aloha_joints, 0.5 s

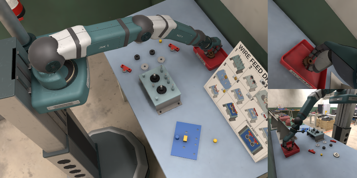R joints -19 100 39 5 0, 724 242 880, 0 0 -100, 95 32 0, 29, tips 15 25 125, 24 69 125, 6 69 125. Torso joints 937. Base. Camera 315 -617 2138, -1 51 -86, 98 -18 -12
[-0.327, 1.737, 0.673, 0.086, -0.001, 0.30, 0.015, 0.025, 0.125, 0.024, 0.069, 0.125, 0.006, 0.069, 0.125, 0.937, 0.000, 0.000, 0.000]

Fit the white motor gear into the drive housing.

[-0.330, 1.584, 0.874, 0.038, 0.001, 0.33, 0.015, 0.023, 0.125, 0.024, 0.071, 0.125, 0.006, 0.071, 0.125, 0.937, 0.000, 0.000, 0.000]
